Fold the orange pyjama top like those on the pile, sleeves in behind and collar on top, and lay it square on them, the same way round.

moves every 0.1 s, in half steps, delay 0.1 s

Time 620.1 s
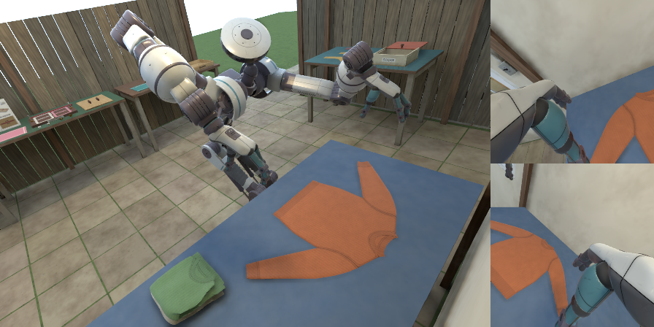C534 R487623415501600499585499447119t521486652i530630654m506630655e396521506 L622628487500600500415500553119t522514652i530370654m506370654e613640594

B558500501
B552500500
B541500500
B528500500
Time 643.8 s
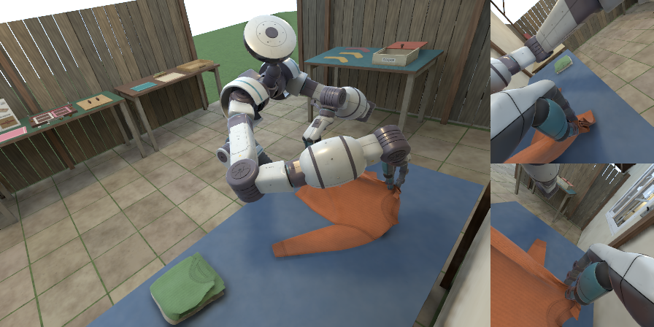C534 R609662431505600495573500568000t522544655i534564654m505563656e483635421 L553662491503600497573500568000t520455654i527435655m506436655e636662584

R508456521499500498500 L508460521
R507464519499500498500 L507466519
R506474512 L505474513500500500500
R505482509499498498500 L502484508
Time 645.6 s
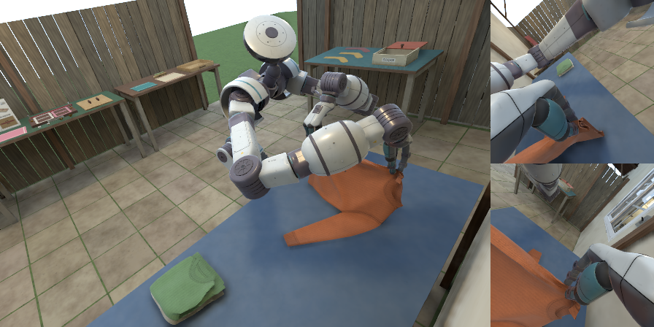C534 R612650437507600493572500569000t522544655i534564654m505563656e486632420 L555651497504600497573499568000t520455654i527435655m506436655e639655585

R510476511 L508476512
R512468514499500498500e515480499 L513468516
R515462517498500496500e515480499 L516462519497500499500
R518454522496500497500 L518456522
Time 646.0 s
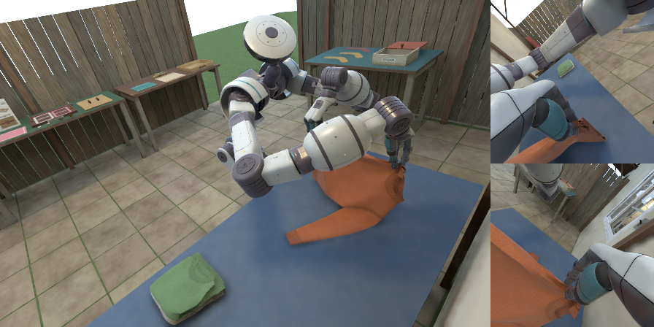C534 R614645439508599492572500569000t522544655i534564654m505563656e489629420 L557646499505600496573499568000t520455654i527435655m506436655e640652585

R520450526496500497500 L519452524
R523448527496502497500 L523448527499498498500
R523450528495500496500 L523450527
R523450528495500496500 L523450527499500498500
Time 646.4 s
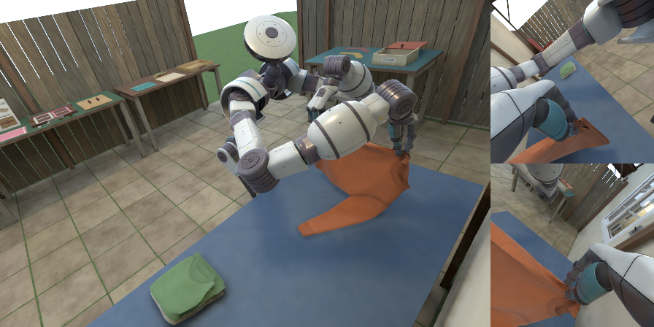C534 R618635444510599489573500568000t522544655i534564654m505563656e495626421 L561636504505600494573500569000t520455654i527435655m506436655e643646588

R523448528 L523450528499500498500
R523450528496500497500 L524452530499500498500
R526452529495500496500e532474506 L526452529499500498500
R526454529e532468506 L525452528499500498500
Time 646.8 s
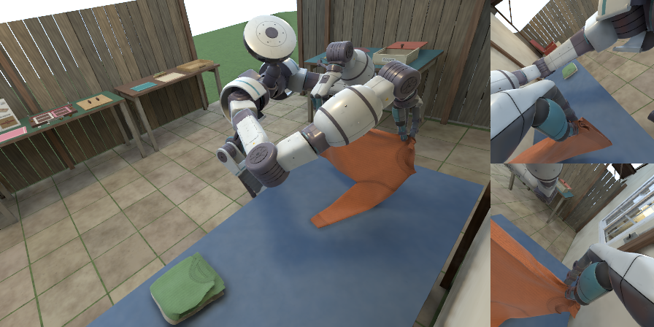C534 R623624450512598487573500568000t522544655i534564654m505563656e502621422 L566625510507600493573500569000t520455654i527435655m506436655e646639592

R526452529496500497500e533474508 L526452529
R524454530495500496500e539476510 L526454529499500498500
R527454531495500496500e537476510 L527456531
R527456531497500495500e535474511 L527456531499500498500
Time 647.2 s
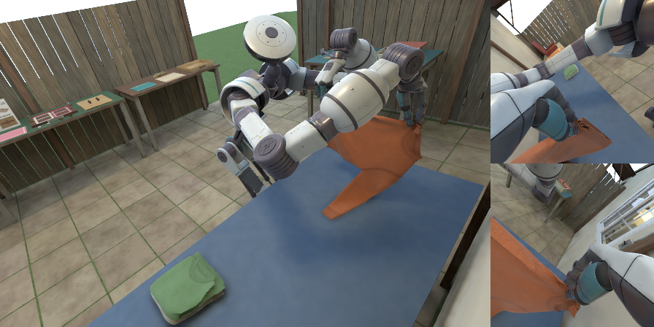C534 R629614456515598484573500568000t522544655i534564654m505563656e510615423 L572615516508599491573500569000t520455654i527435655m506436655e649633597

R528456533498500496500 L527456531
R527456531496500497500 L527458531499500498500
R530460532496500497500 L528458533
R530458532496500497500 L530458532
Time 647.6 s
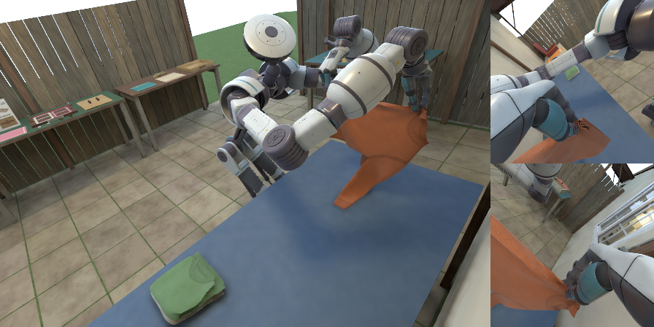C534 R635605463517597482573500568000t522544655i534564654m505563656e518610426 L578605523509599490573500568000t520455654i527435655m506436655e651628602

R531458534496500497500 L530460532499498498500
R531460534 L529460535
R531460534498500496500 L530458536501500497500
R532462536497500495500 L532460536e509466540
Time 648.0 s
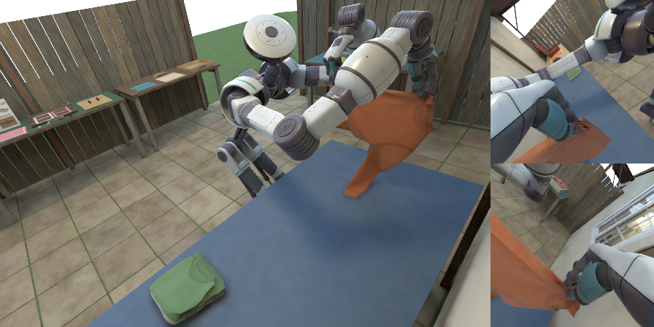C534 R641596470518596480573501568000t522544655i534564654m505563656e527604430 L584597530509599489572501569000t520455654i527435655m506436655e652623608

R532460536e536464522 L531462534499500498500e510452564
R534462536496500497500 L533462537e508458563
R533458539 L533460539
R533464539496500497500 L534462536499500498500
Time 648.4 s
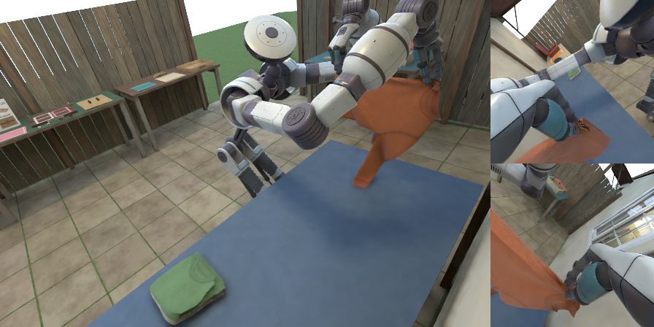C534 R649587477520596478573500568000t522544655i534564654m505563656e535597435 L591588537511599489573500569000t520455654i527435655m506436655e654615619

R535466534496500497500 L533464535
R535466534497500495500 L536466535e500468558
R534466536 L534466536499500498500e499462564
R530470536496500497500 L530468536e499476550
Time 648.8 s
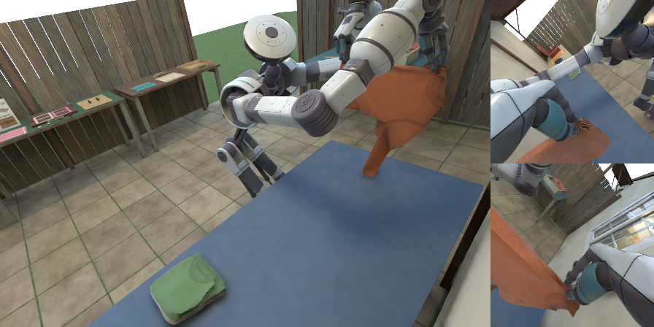C534 R656580485522595477573500568000t522544655i534564654m505563656e544591441 L599581545511599488573500569000t520455654i527435655m506436655e654610628

R527474531 L525474532
R525480523498500496500 L523478524
R520486517 L520484517
R513488512499500498500 L513488512e498490519
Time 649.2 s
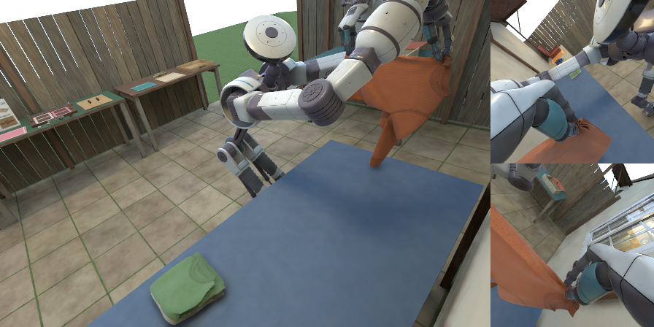C534 R662574492523594475573500568000t522544655i534564654m505563656e550586448 L605574552512598487573500569000t520455654i527435655m506436655e654607635

R509490509 L507490510e498486526
R504494507 L504494507499500498500
hold
hold
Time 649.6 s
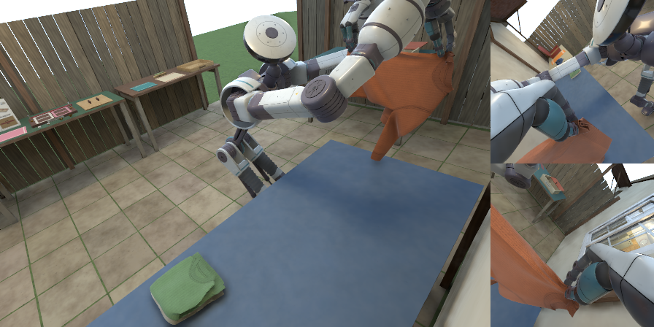C534 R664572494523594475573500568000t522544655i534564654m505563656e552585450 L607572554512598487573500569000t520455654i527435655m506436655e654604639

hold
hold
hold
hold
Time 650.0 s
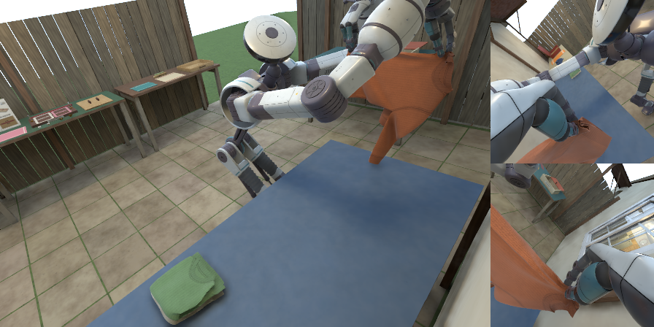C534 R664572494523594475573500568000t522544655i534564654m505563656e552585450 L607573554512598487573500569000t520455654i527435655m506436655e654604639

hold
hold
hold
hold
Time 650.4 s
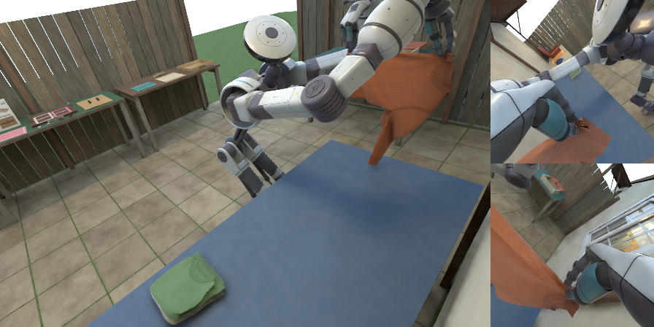C534 R664572494524594475573500568000t522544655i534564654m505563656e552585450 L607573554512598487573500569000t520455654i527435655m506436655e654604639

hold
hold
hold
hold
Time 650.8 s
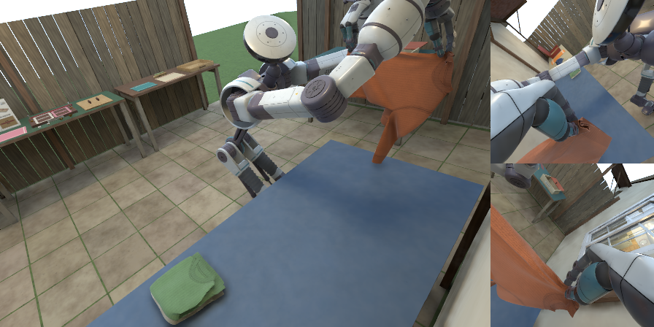C534 R664572494523594475573500568000t522544655i534564654m505563656e552585450 L607573554512598487573500569000t520455654i527435655m506436655e654604639

hold
hold
hold
hold
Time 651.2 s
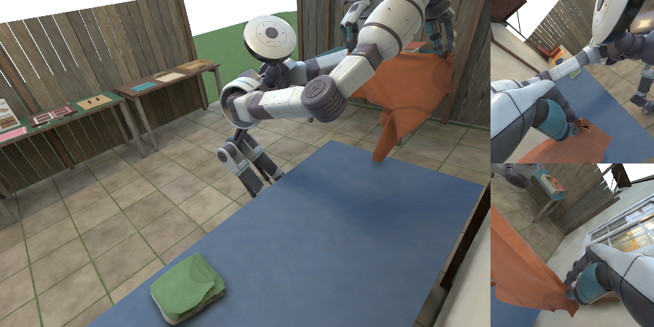C534 R664572494523594475573500568000t522544655i534564654m505563656e552585450 L607573554512598487573500569000t520455654i527435655m506436655e654604639

hold
hold
hold
hold
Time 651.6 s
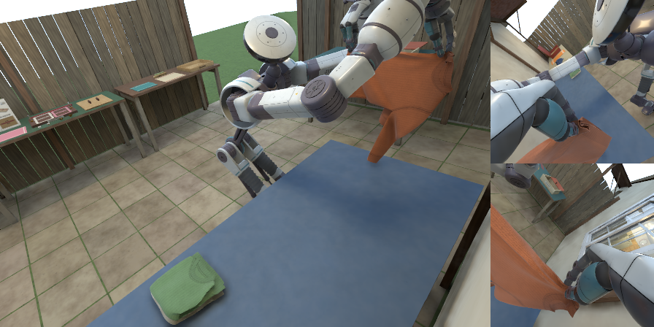C534 R664572494523594475573500568000t522544655i534564654m505563656e552585450 L607573554512598487573500569000t520455654i527435655m506436655e654604639

hold
hold
hold
hold
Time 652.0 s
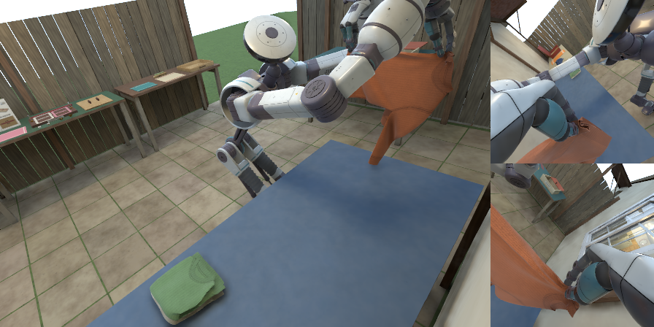C534 R664572494523594475573500568000t522544655i534564654m505563656e552585450 L607573554512598487573500569000t520455654i527435655m506436655e654604639

hold
hold
R498504496 L496504497
R495506494 L493506495
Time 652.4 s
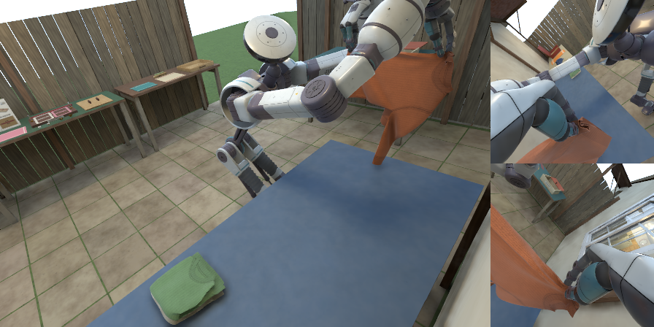C534 R664572494523594475573500568000t522544655i534564654m505563656e552585450 L607573554512598487573500569000t520455654i527435655m506436655e654604639

R490510489 L488510490
R486514487 L486514487502500499500
R483518484502498499500e477512478 L485518483
R480520479 L481520480502500499500
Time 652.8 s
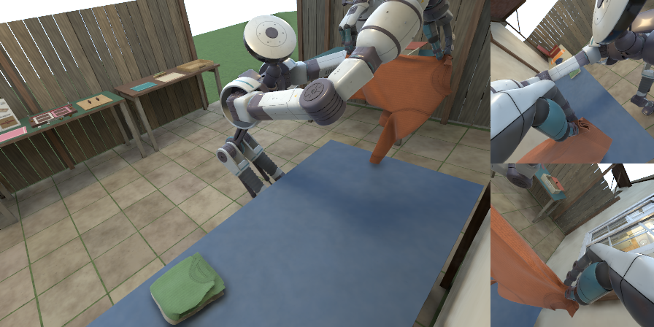C534 R662574492524594475573500568000t522544655i534564654m505563656e550587447 L605575552513598488573499569000t520455654i527435655m506436655e654605638

R477524476504500500500 L476524479
R473530473 L474530475503498501500
R471532470504498500500 L471534470503498501500
R468536467 L468536469502500499500
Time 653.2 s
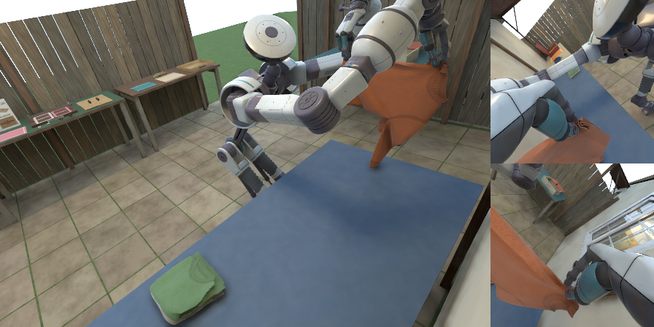C534 R658579487524594477573498568000t522544655i534564654m505563656e544591442 L601580548513599489572498569000t520455654i527435655m506436655e654606634

R467538465504500500500 L466538468502500499500
R468538467505500502500 L466538468502500499500
R468538467 L467536470503500501500
R468540467503498501500 L468538469504500500500
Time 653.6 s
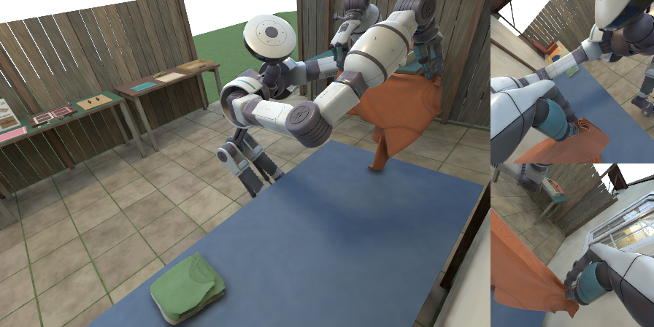C534 R651587481524595480573496569000t522544655i534564654m505563656e536599435 L594588541514599491572496569000t520455654i527435655m506436655e654608628

R468538469504498500500e455530474 L468538469
R468540467505500502500 L468540469502500499500e499510471
R468538467505500502500 L467540470502500499500e499506476
R467536470504498500500 L467538470502500499500e498508470
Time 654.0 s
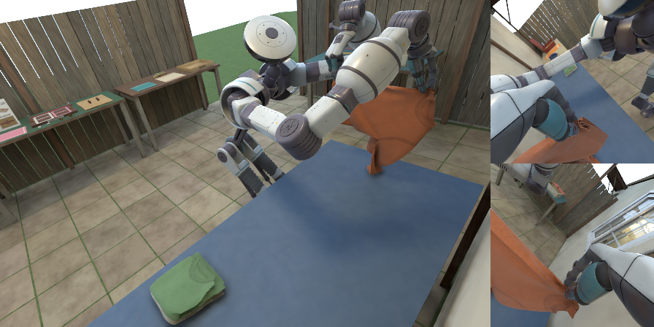C534 R644596474524595483572494569000t522544655i534564654m505563656e527606430 L587597534514599494572494569000t520455654i527435655m506436655e654611621

R468542467504498500500 L467540470504500498500e499510467
R469538466506500499500 L468540469504500498500
R469540466506500499500 L468540469504500498500
R468542469507498501500 L468540472504500498500
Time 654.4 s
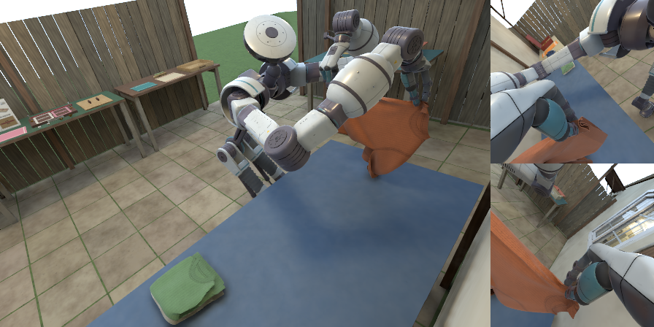C534 R637604467525596486572491569000t522544655i534564654m505563656e517613425 L580605528516599497572491569000t520455654i527435655m506436654e654612614

R469540471 L469540471504500498500
R469540471506500499500 L469540471504500498500
R469542471506500499500 L469542471504500498500
R470542468506500499500 L469542471504500498500
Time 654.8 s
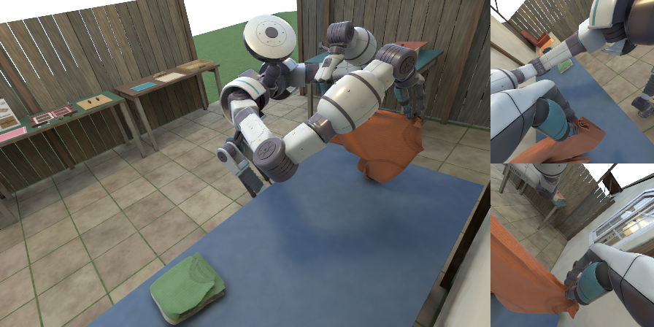C534 R630613461525596491571488569000t522544655i534564654m505564656e507620423 L573614522517599500572487568000t520455654i527435655m506436654e652614606

R470542468506498499500 L469542471
R468544469504498500500 L469542471504500498500
R469544471504500500500 L468542472504498498500
R469540471506500499500e453516495 L468540472504498498500
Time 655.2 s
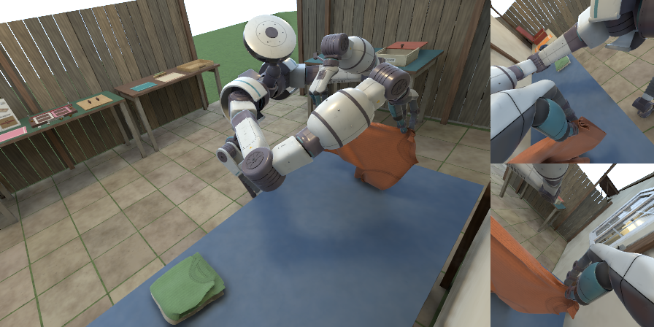C534 R624622455526596495570485569000t522544655i534564654m505564656e497627421 L567624515519598504571484568000t520455654i527435655m506436654e650617597

R471540470506498499500e451514496 L469542471504500498500
R471542470506498499500 L469542471504500498500
R470544468507500501500 L469542471504500498500
R468544469 L469542471
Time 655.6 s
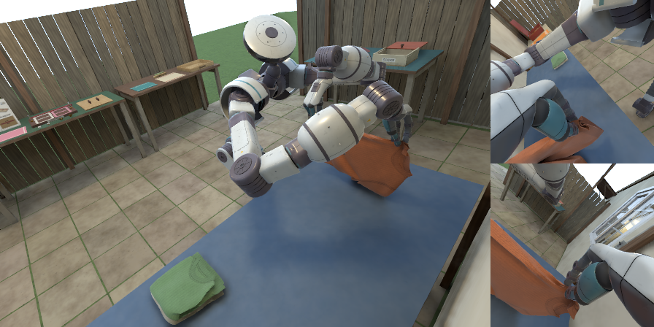C534 R617631449527596499570481569000t522544655i534564654m505564656e486630420 L560633509520598507571481568000t520455654i527435655m506436654e648619588

R469542471504500500500 L469542471502500499500
R469542471506498499500 L468542472504500498500
R471542470506498499500 L469542471504500498500
R470542468506500499500 L469540471504500498500
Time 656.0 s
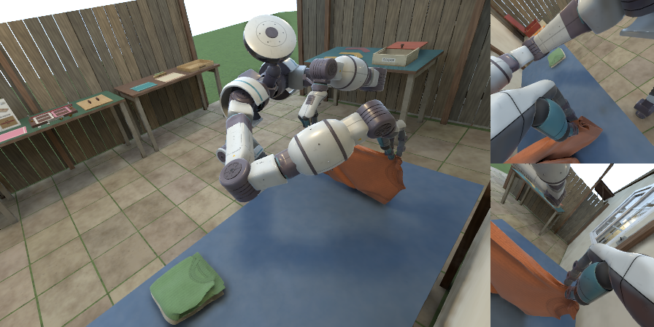C534 R610640443527596503570478568000t522544655i534564654m505564656e477634420 L554642503521597510570478568000t520455654i527435655m506436654e644622580

R469542471506500499500 L469540471504500498500
R468542469506500499500 L469542471504500498500e478506462
R469542471506498499500 L469542471504500498500
R470542468506498499500 L469542471504500498500
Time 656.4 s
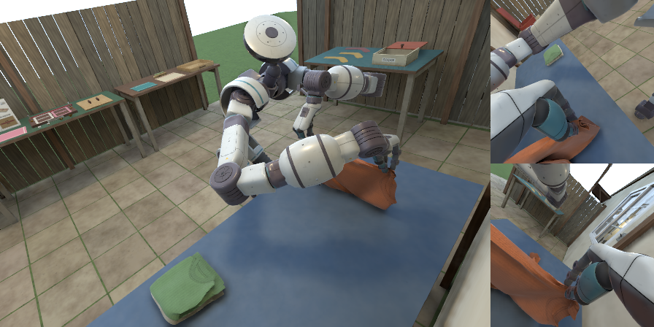C534 R604649436528596508569474568000t522544654i534564654m505564656e468637421 L547651497523596513570474567000t520455654i527435655m506436654e639625571

R471544470506500499500e466500504 L468542472504500498500
R470544468504500500500 L469542471504498498500
R469544471504500500500 L469542471504498498500
R469542471506500499500 L469542471504500498500
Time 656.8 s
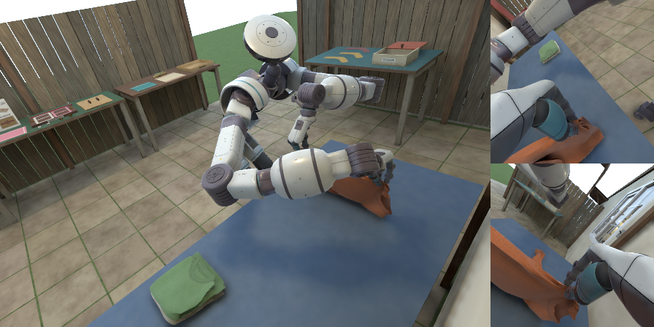C534 R597659430528595512568471567000t522544654i534564655m505564656e460638423 L541660490524596517569471566000t520455654i527435655m506436654e634627563

R469542471506498499500 L469542471504500498500
R470544468506498499500 L469542471504500498500e476484465
R470542468506500499500 L468542472504500498500e481450467
R469542471506500499500 L468540472503500496500e482436469
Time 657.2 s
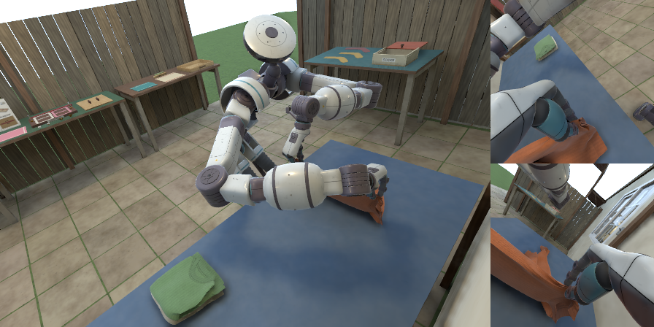C534 R591668424529594517568467566000t522544654i534564655m505563656e454640424 L534669484526594521568467565000t520455654i527435655m506436654e628629555

R469542471506500499500 L469540471504500498500e474464466
R468542469506498499500 L469540471504500498500
R469542466505498502500 L469544471504500498500
R470542468505500502500 L468542469504500498500
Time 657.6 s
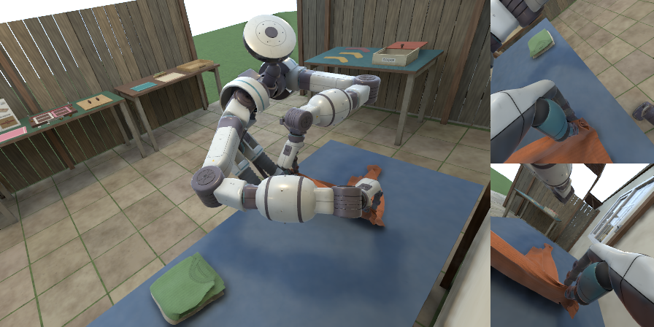C534 R584677418530593522567463565000t522544654i534564655m505563656e450641425 L527678478528593524568463564000t520455654i527435655m506436654e623621547

R468540469506500499500 L468540469504500498500e463538467
R467538470 L467538470e461540468
R467538470502500499500 L467538470502500499500
R468538469502500499500 L467536470502500499500
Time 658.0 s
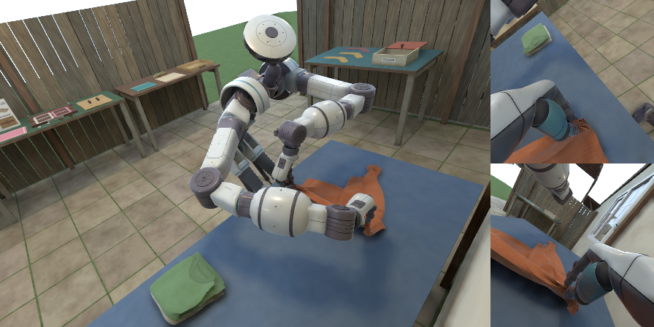C534 R577686411530592525566461563000t522544654i534564655m505563656e447643426 L521687472529592527567460563000t520455654i527435655m506436654e614628540

R471538470503500501500e496502502 L470536473
R473532473503498501500 L473532473499500498500
R477526476 L475528477501500497500e468532481
R478524480502500499500 L477522481e469550487
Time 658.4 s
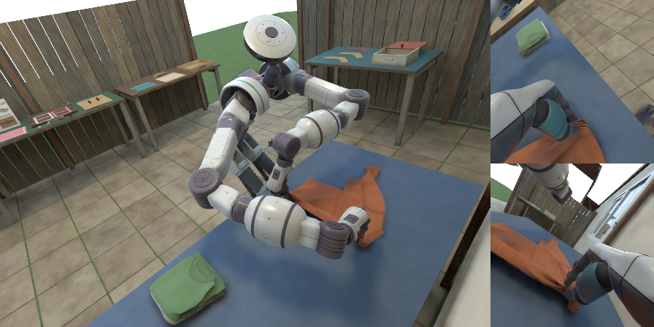C534 R571693405531591527566459563000t522544654i534564655m505563656e446644427 L514694465530591528566459562000t520455654i527435655m506436654e606631534

R482518482 L483518484e475540490
R486514485 L486514487
R491512491 L488512490500500500500
R492508493 L492508493
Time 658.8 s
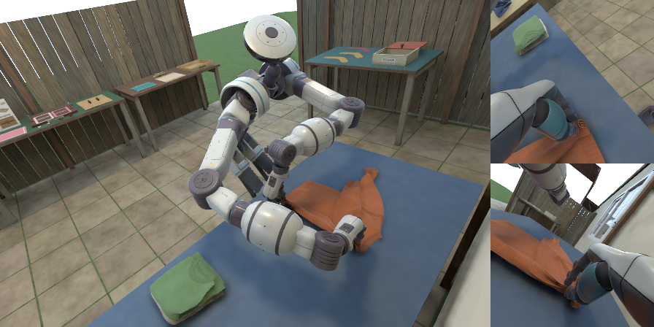C534 R567697401531591528566458563000t522544654i534564655m505563656e445645427 L510699462531591529566458562000t520455654i527435655m506436654e601639531

R495504496501500502500
hold
L500500500
hold
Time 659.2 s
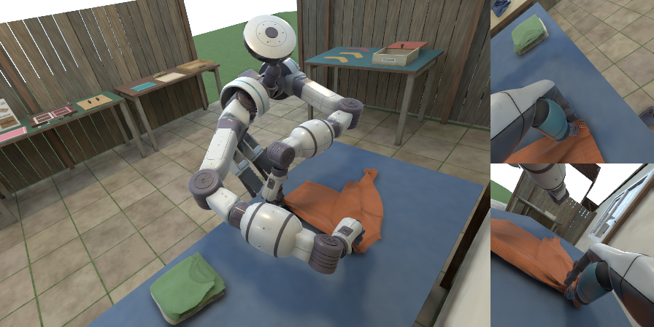C534 R566698400531591529566458562000t522544654i534564655m505563656e445645427 L509700461531591529566458562000t520455654i527435655m506436654e599640530

hold
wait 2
Ri495483492 Lt505468488i501522491
R499500498t501520492i495493496m501498496 L497498499t504481493i502509496m500499498
R496500497t500497498i497511500m501515499 L496498497t502503498i502490499m500488499
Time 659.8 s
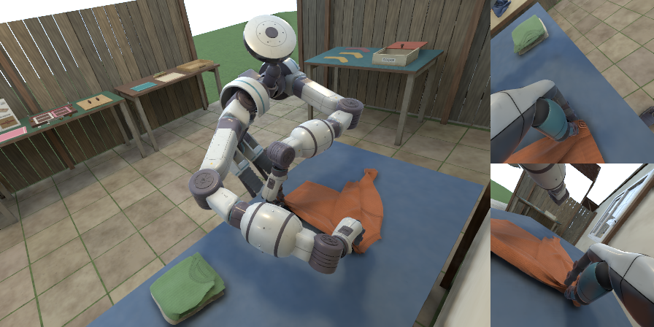C534 R566698400530591529566458562000t522545654i533564655m505563656e445645427 L509700461530591529566458562000t520454654i529435656m506436654e599640530

R496500497t500484499i499521500m501522499 L496498497t501518500i500479500m500481500
R496498497t500479500i499518500 L496498497t501522500i500477499m500484500
R498498496i499516500m501514500 L496498497i500482500m500485501
R498498496t500494500i499507500m500506500 L496498497t500506499i500493499m500492500
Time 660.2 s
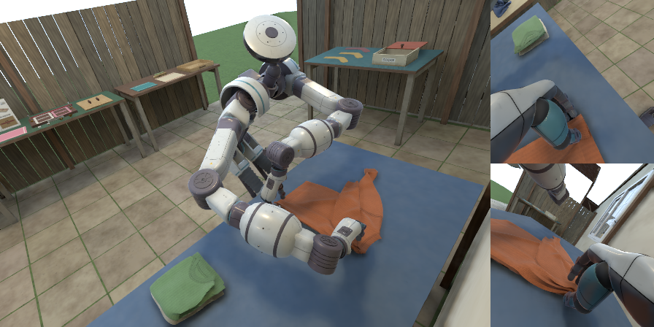C534 R565698399530591529566458562034t521530653i530584654m506584654e445645427 L508699460530591529566458562034t522471654i530415655m506417654e599639530

R496500497 L498498496i500499500
R496500497 L498498496t500499500m500499500
R496498497 L496500497
hold
